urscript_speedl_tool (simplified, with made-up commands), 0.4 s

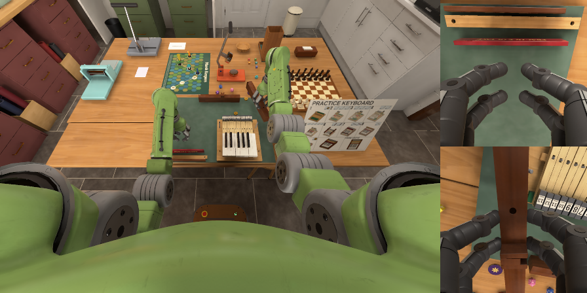R 228 616 574, 0 100 0, -96 0 -27, 24, tips 18 -20 146, 18 20 146, -18 20 146, -18 -20 146. L -198 642 382, -1 100 1, -100 -1 1, 14, tips 19 15 147, 18 -15 147, -18 -15 146, -18 15 146. Base. Head 0 63. Camera 1571, 0 89 45, 100 0 0

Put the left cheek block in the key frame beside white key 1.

right: speedl(in_tool([0.008, 0.107, -0.001, 0.00, 0.00, -1.27]), a=5)
right: rq_move(237)
right: set_thumb([0.000, 0.000, 0.000])
right: set_index([0.000, 0.000, 0.000])
right: set_middle([0.000, 0.000, 0.000])
right: set_ring([0.000, 0.000, 0.000])
left: speedl(in_tool([0.000, 0.000, 0.000, 0.00, 0.00, 0.00]), a=5)
left: rq_move(227)
left: set_thumb([0.000, 0.000, 0.000])
left: set_index([0.000, 0.000, 0.000])
left: set_middle([0.000, 0.000, 0.000])
left: set_ring([0.000, 0.000, 0.000])
set_base([0.000, 0.000, 0.000])
set_head([0.00, 0.00])
